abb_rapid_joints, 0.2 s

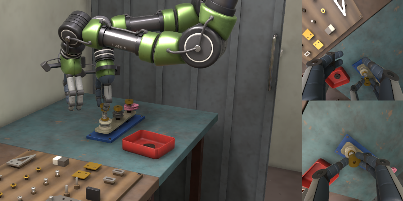R joints -28 33 50 29 -91 74, 568 66 112, 12 -13 -98, 66 -73 18, 17, tips 0 -16 143, 12 15 146, -12 21 147. L joints 3 13 86 29 -71 131, 601 201 153, 0 0 -100, 73 -68 0, 46, tips 0 32 146, 12 -31 146, -12 -31 147. Torso joints 829. Base. Camera -98 1277 560, 37 -88 -30, -92 -39 2
T_ROB_R: MoveAbsJ [-27.5,32.8,49.9,28.7,-91.0,73.6], vmax, fine, tool0;
T_ROB_R: g_MoveTo 16.9;
T_ROB_R: Set_thumb [0.0,-16.2,142.9];
T_ROB_R: Set_index [11.5,14.8,145.7];
T_ROB_R: Set_middle [-11.5,20.7,147.1];
T_ROB_L: MoveAbsJ [3.1,13.1,85.6,29.2,-70.8,131.2], vmax, fine, tool0;
T_ROB_L: g_MoveTo 45.6;
T_ROB_L: Set_thumb [0.0,32.0,145.5];
T_ROB_L: Set_index [11.5,-30.7,146.5];
T_ROB_L: Set_middle [-11.5,-30.8,146.8];
Set_torso [829.1];
Set_base [0.0,0.0,0.0];

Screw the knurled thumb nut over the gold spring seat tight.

T_ROB_R: MoveAbsJ [-27.1,30.3,54.3,30.1,-87.1,83.7], vmax, fine, tool0;
T_ROB_R: g_MoveTo 0.0;
T_ROB_R: Set_thumb [0.0,22.4,116.7];
T_ROB_R: Set_index [11.5,-16.3,127.7];
T_ROB_R: Set_middle [-11.5,-20.3,123.1];
T_ROB_L: MoveAbsJ [2.9,12.8,86.1,29.0,-70.8,131.5], vmax, fine, tool0;
T_ROB_L: g_MoveTo 45.5;
T_ROB_L: Set_thumb [0.0,32.0,145.4];
T_ROB_L: Set_index [11.5,-30.8,146.4];
T_ROB_L: Set_middle [-11.5,-30.9,146.7];
Set_base [0.2,0.2,0.0];
